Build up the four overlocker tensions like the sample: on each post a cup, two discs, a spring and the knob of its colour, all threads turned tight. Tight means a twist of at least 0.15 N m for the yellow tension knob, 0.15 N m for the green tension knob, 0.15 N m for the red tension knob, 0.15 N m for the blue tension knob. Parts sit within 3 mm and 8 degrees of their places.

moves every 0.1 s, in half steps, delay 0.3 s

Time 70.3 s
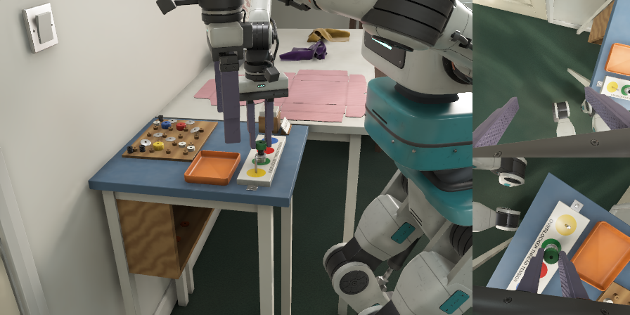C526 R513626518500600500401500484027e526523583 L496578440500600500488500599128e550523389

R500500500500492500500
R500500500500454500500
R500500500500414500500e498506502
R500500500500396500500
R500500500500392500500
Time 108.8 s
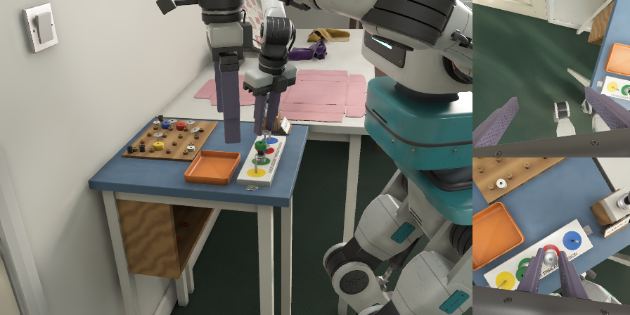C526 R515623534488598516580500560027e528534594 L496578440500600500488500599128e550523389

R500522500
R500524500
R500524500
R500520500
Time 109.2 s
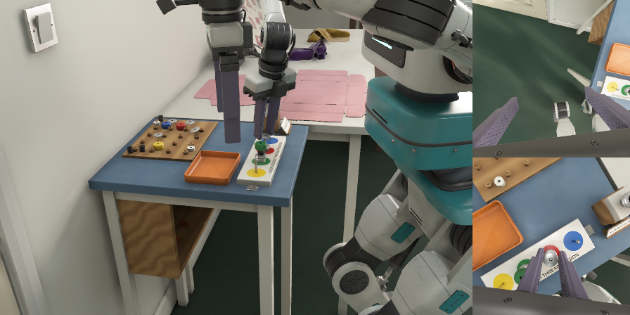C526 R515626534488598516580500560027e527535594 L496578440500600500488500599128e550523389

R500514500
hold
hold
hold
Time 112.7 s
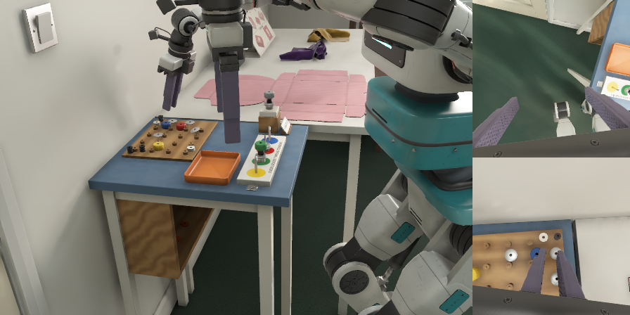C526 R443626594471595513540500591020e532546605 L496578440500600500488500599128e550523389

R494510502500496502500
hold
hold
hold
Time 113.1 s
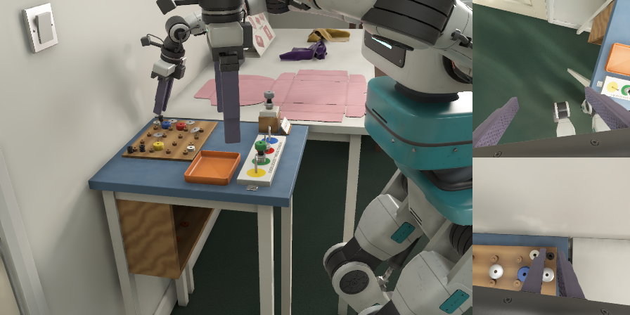C526 R437631598468594512533500594020e531549603 L496578440500600500488500599128e550523389

hold
R500506498
R500512498
R500514498
R500512500
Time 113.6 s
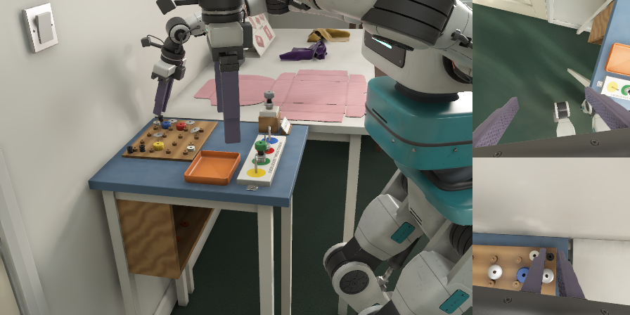C526 R437631598468594511533500595020e531549603 L496578440500600500488500599128e550523389

R500510500
R500506500
hold
R500500500500500500491
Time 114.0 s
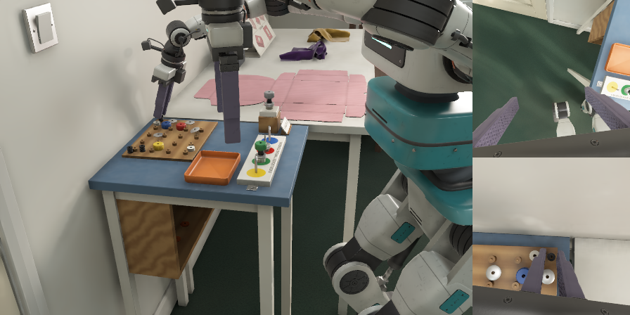C526 R437634598468594511533500594020e531551603 L496578440500600500488500599128e550523389

hold
hold
hold
hold
hold
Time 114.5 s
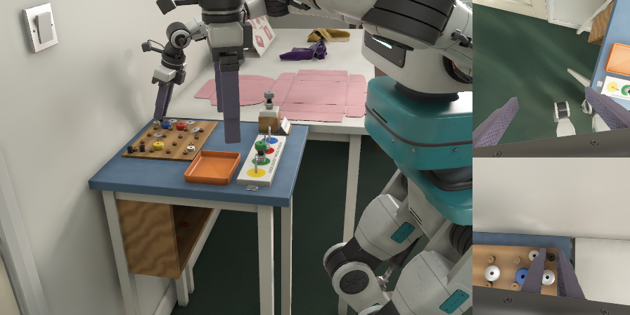C526 R437635598468594511533500595020e530551603 L496578440500600500488500599128e550523389

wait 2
R500484500
R504464498e508476506
R520454486500504500500
R538454469500508500500
R559464451500512500500
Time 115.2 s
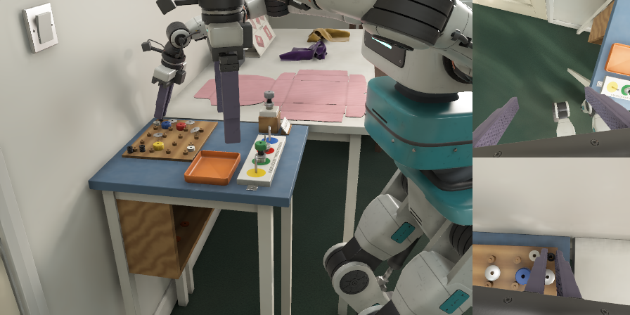C526 R437633598468594511533500595015e531550603 L496578440500600500488500599128e550523389

R575476439500514498500
R581486433500514498500
R583492431500512498500
R583494431500512498500
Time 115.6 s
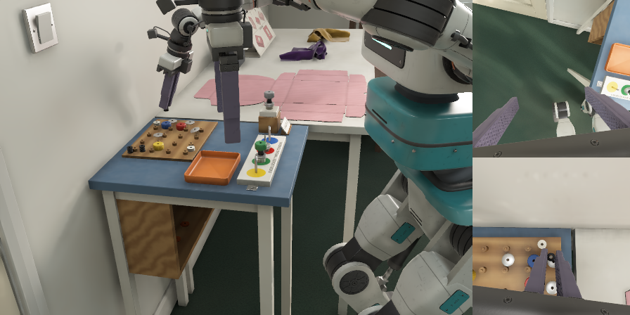C526 R445624591468594513538500593015e536543608 L496578440500600500488500599128e550523389

R583492433498514498500
R583492431498514498500e500484496
R583494431500514498500e492480488
R585494431500514498500
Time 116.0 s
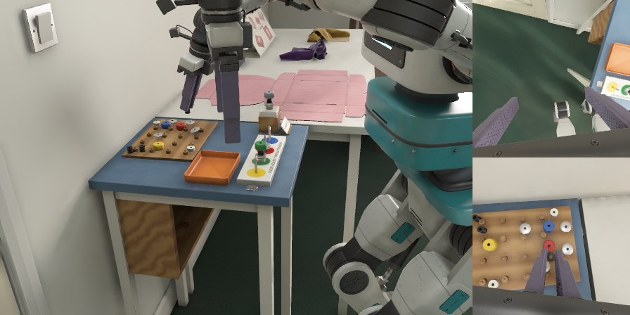C526 R464621576469594517547500588015e541540612 L496578440500600500488500599128e550523389

R585494431500514498500
R583492431500514498500
R583492429500514498500
R583494431498514498500
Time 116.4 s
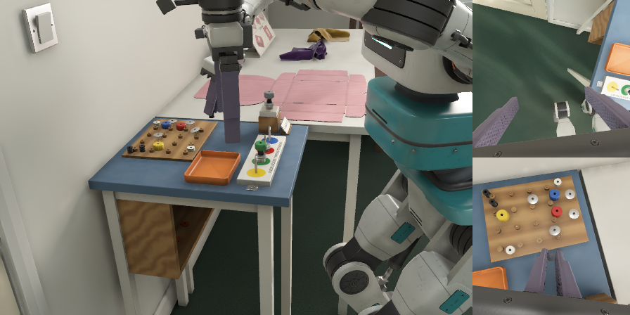C526 R482619561471594519556500583015e540537610 L496578440500600500488500599128e550523389

R581496433498514498500e463476443
R573500439500514498500
R561506447500512498500
R543516463498512498500
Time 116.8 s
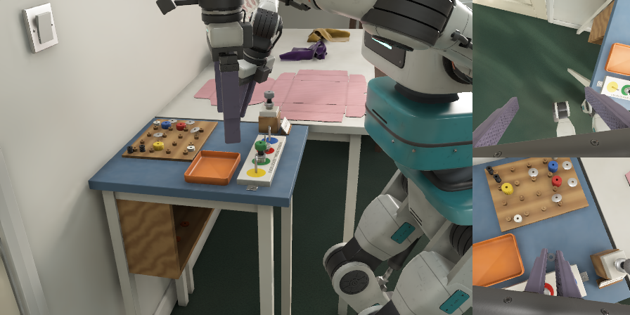C526 R501617546473594522565500576015e533533601 L496578440500600500488500599128e550523389

R526520478498510498500
R512512490
R504504498500502500500
hold
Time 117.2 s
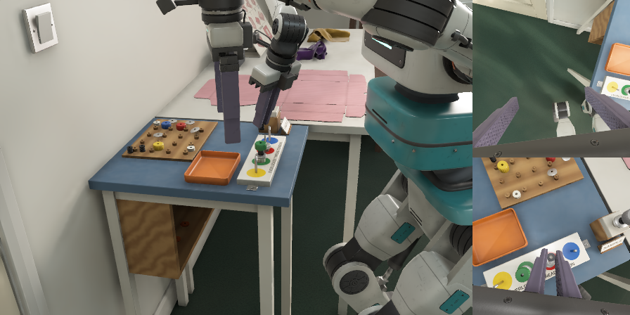C526 R514618534476594525572500570015e525530588 L496578440500600500488500599128e550523389

hold
R498504500
R498506500
R500510500
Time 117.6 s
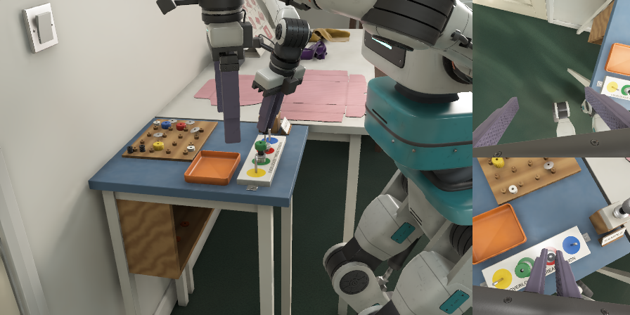C526 R516620533477594525574500568015e524531586 L496578440500600500488500599128e550523389

R500512500
R500520500
R500526500
R500526500
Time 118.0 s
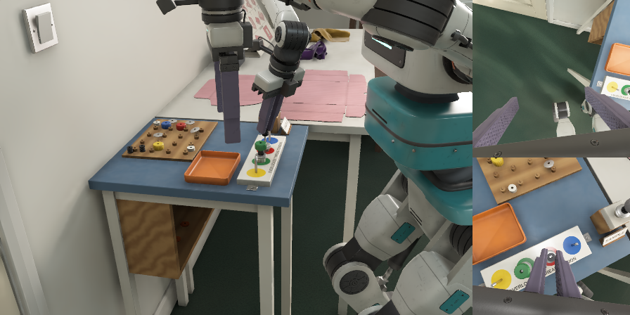C526 R516622533477594526574500568015e524532586 L496578440500600500488500599128e550523389

R500520500
hold
R500502500
hold
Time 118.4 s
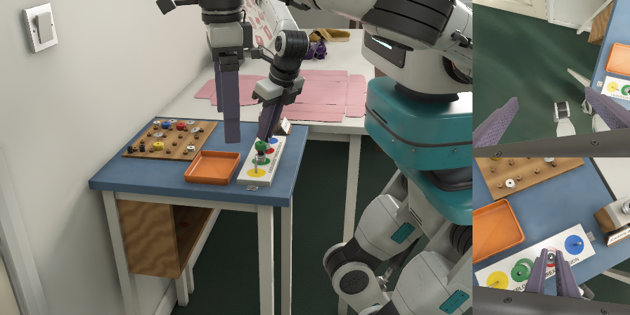C526 R516627533477594526574500568015e522535585 L496578440500600500488500599128e550523389

hold
R500500500500500500520
hold
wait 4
R500490500
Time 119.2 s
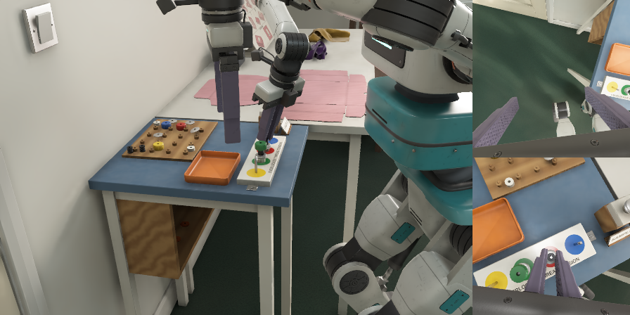C526 R516628533477594525573500568015e522536585 L496578440500600500488500599128e550523389

R500472500
R486464510498496498500
R462470529496492496500
R441482547494488494500
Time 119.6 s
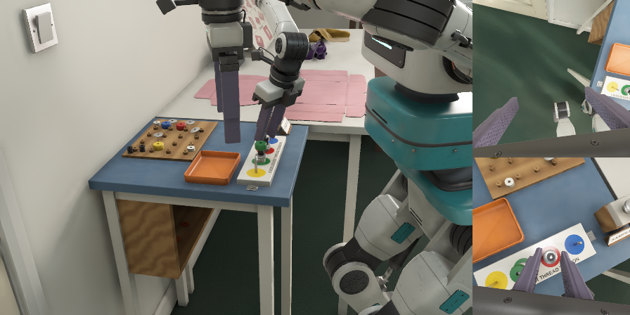C526 R516626533477594525573500568035e523534586 L496578440500600500488500599128e550523389

R427496557492486492500e549508575
R421504561492484492500
R419508563492482492500
R417510565494482490500
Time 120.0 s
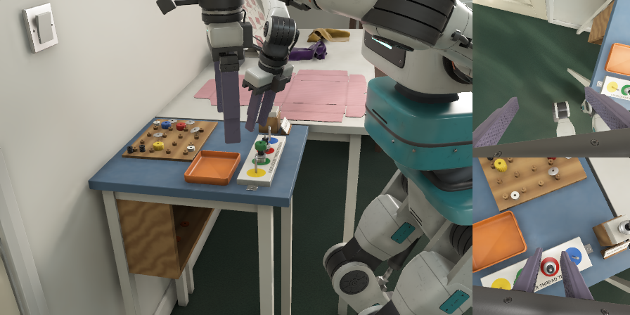C526 R508620539478595521569500572035e529534596 L496578440500600500488500599128e550523389

R417510563494482490500
R417508563494482492500
R417508563494482492500
R419512563494482492500
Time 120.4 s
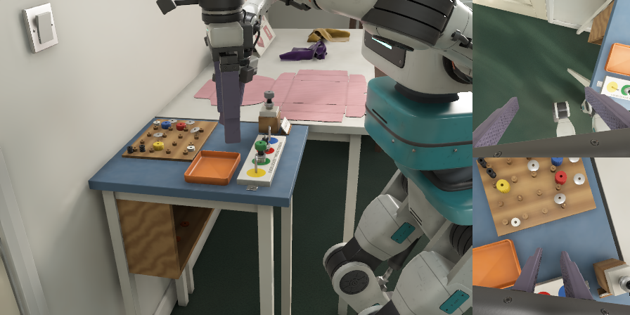C526 R488622555484598512559500581035e538539609 L496578440500600500488500599128e550523389

R417512561496482492500
R425516557496482490500
R437522547496482490500
R453528535496484492500
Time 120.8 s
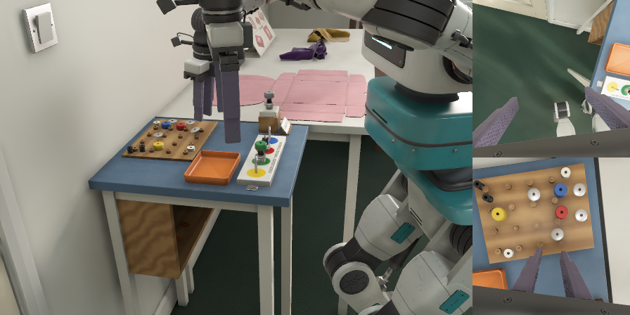C526 R472624567490599505549500587035e537542608 L496578440500600500488500599128e550523389

R470530520498486494500
R486522508500488496500
R494510502500494498500
hold
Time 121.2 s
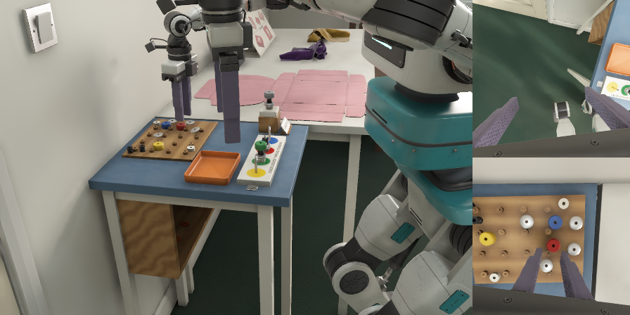C526 R458629578498600500537500593035e529547601 L496578440500600500488500599128e550523389

hold
hold
R500506500
R500514500
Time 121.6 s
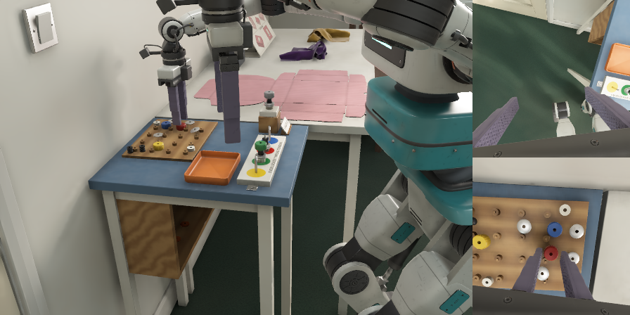C526 R456632579500600500532500595035e527549598 L496578440500600500488500599128e550523389

R500518500
R500516500
R500512500
R500506500
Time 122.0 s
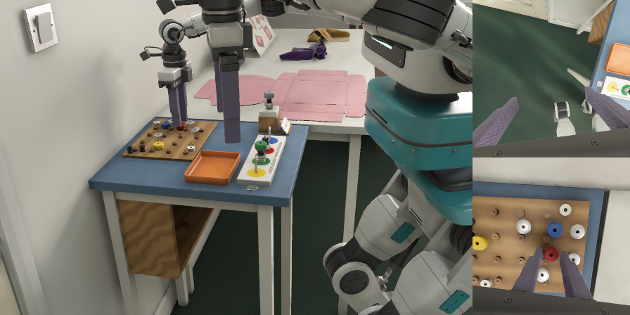C526 R456634579500600500533500595035e527550598 L496578440500600500488500599128e550523389

R500502500
R500502500500500500486
hold
hold
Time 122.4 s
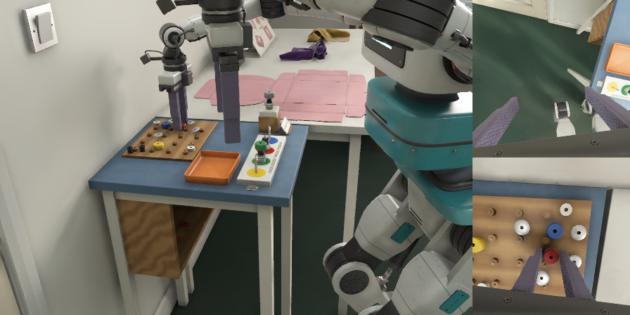C526 R456636579500600500533500595035e527551598 L496578440500600500488500599128e550523389

hold
hold
hold
R500482500500500500491e498484498
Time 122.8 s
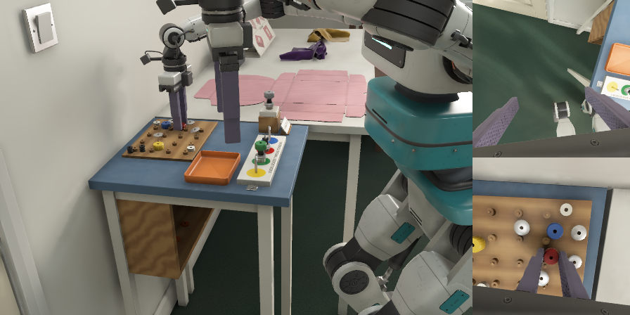C526 R456637579500600500533500595028e527551597 L496578440500600500488500599128e550523389

R504466498500498500500
R518454486500490500500
R536454471500480500500
R557462455500472500500
R575472443500468498500
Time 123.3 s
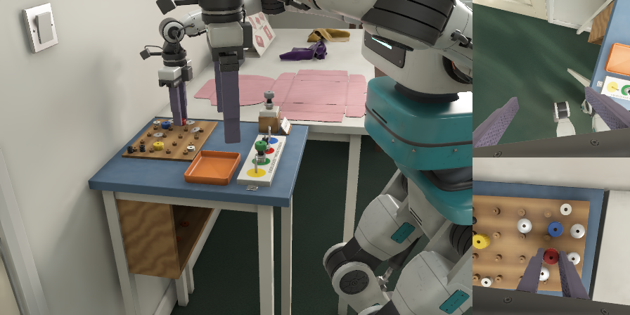C526 R457632579500600500531500595028e527548598 L496578440500600500488500599128e550523389

R583482437500466498500
R583486433500466498500
R585488433500466498500
R585490435498466498500
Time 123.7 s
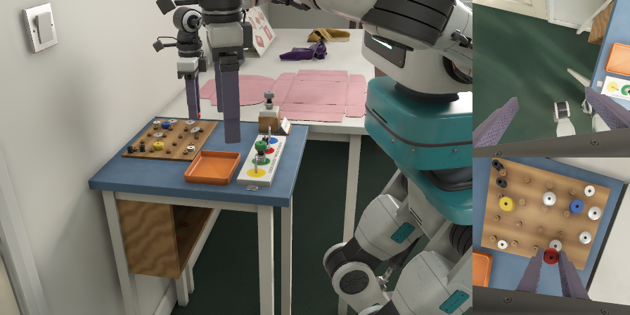C526 R470624568499600500510500600028e533543605 L496578440500600500488500599128e550523389

R585490435498466498500e508486504
R585488433500466498500
R585490433500466498500
R583494435500466498500
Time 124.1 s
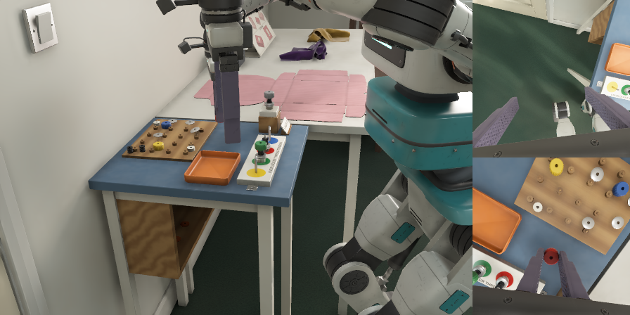C526 R489621554499600500483500599028e538541609 L496578440500600500488500599128e550523389

R573498443500466496500
R561504451498468498500
R545514465498472498500
R528518480500476498500
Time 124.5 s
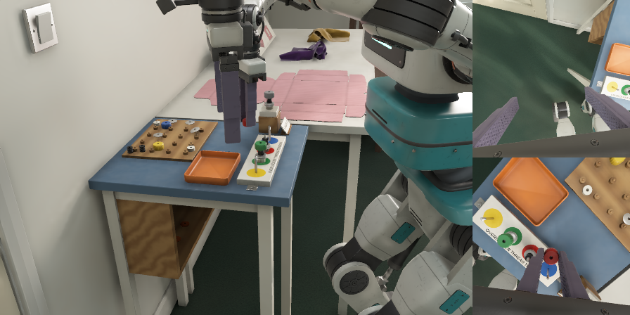C526 R507619539499600501458499591028e537538608 L496578440500600500488500599128e550523389

R510512490500486498500
R502504496
hold
hold
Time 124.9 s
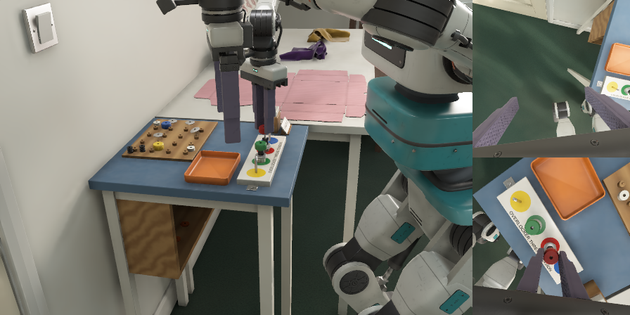C526 R516622533500600501441500581028e533538604 L496578440500600500488500599128e550523389

R500502500
R500506498
R500510498e498496498
R500512500
R498510500
R498510500
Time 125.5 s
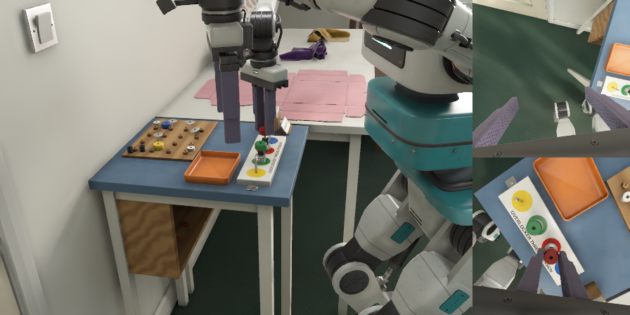C526 R516623532500600500440500580028e533539603 L496578440500600500488500599128e550523389

R500506500
R500506500498500502500
hold
hold
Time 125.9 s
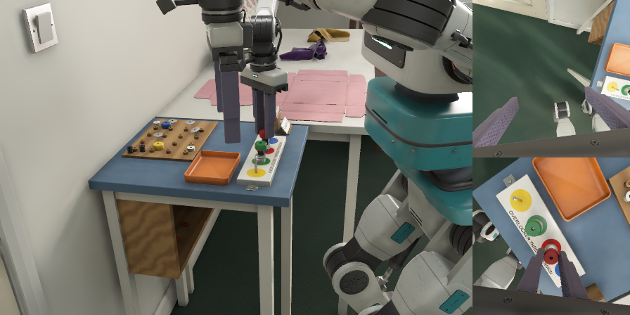C526 R516625532501600501440500580028e532539603 L496578440500600500488500599128e550523389

R500506500500544500500
R498506500500590500500
R500506500500606500500e500494500
R500506500500606500500
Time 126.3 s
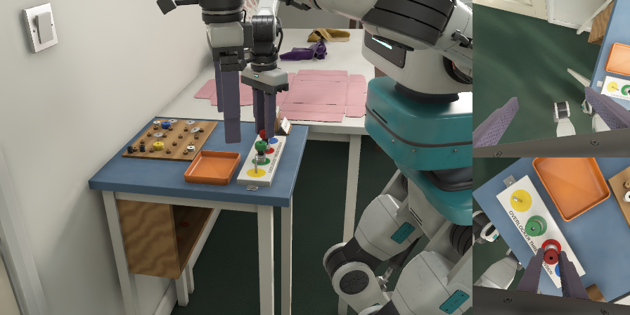C526 R516625532500600500440500580028e533539603 L496578440500600500488500599128e550523389

R500506500500606500500
R500506500500608500500
R500506500498608500500e502498502
R500506500498608500500
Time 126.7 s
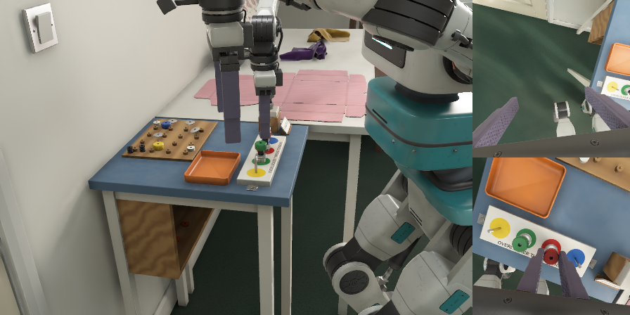C526 R516625533500600500509500600028e533538603 L496578440500600500488500599128e550523389

R500506500500608500500
R500506500500608500500e500496500
R500506498498606500500
R500506498500606500500
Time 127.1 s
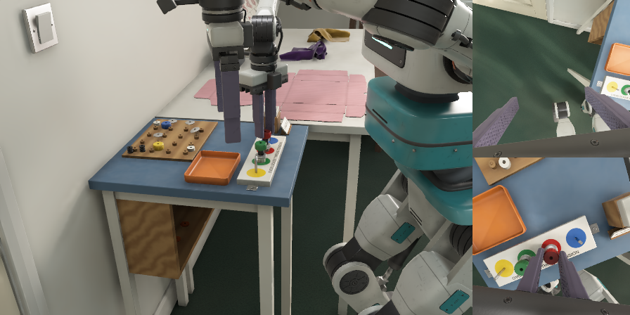C526 R516625533500600500579500562028e533538603 L496578440500600500488500599128e550523389

R500506498500608500500e498498498
R500506498498608500500
R500506498498608500500
R500506498500608500500e498496496
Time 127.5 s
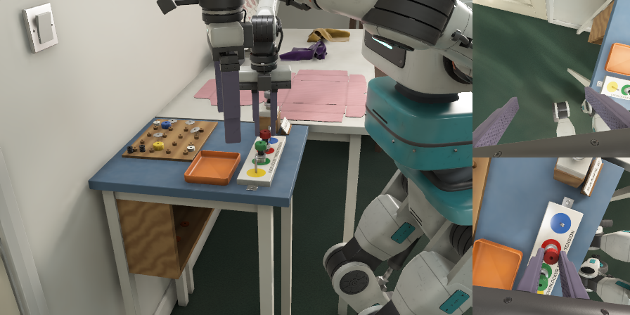C526 R516625533500600500599500486028e533537603 L496578440500600500488500599128e550523389

R500506498500608500500
R498506498500608500500
R498506498500606500500e498496496
R498506498500606500500
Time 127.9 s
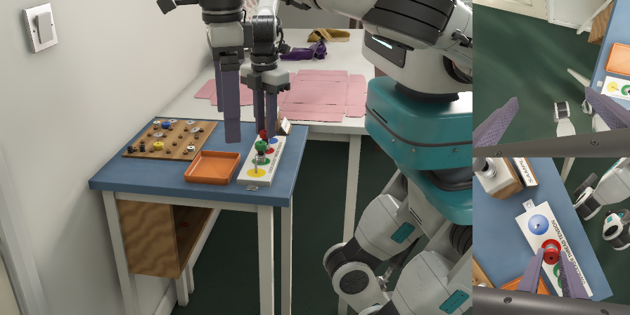C526 R517625533500600500549500413028e533536603 L496578440500600500488500599128e550523389

R498506498500608500500
R498506498500608500500e498494494
R498506498500608500500
R498506498500608500500
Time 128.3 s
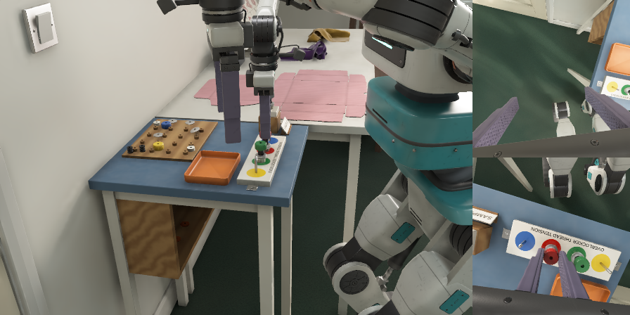C526 R517625532500600500481500402028e533536602 L496578440500600500488500599128e550523389

R498506498500608500500
R498506500500600500500e498494494
R498506500500562500500
R498506500500522500500
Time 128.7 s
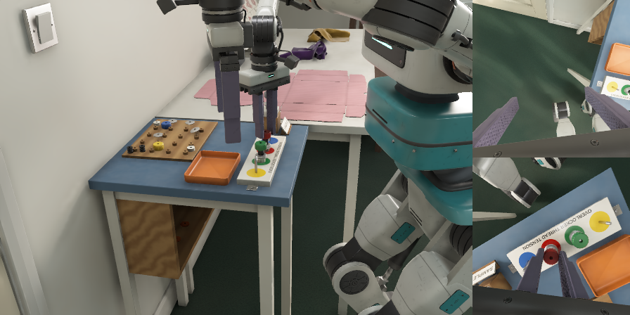C526 R516625532500600500410500456028e533535602 L496578440500600500488500599128e550523389

hold
hold
R498506500500500500510
R498506500500500500507
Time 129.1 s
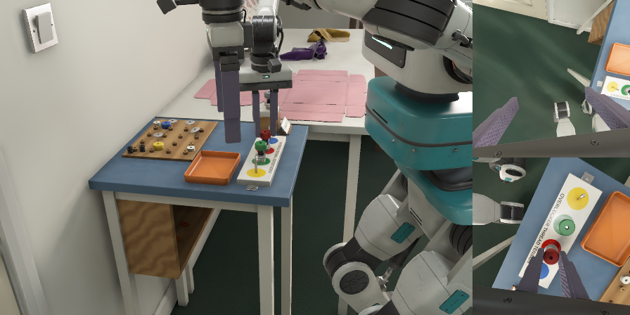C526 R516625532500600500400500492028e533534602 L496578440500600500488500599128e550523389

hold
hold
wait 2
R502498500500476500500
R502498500500432500500
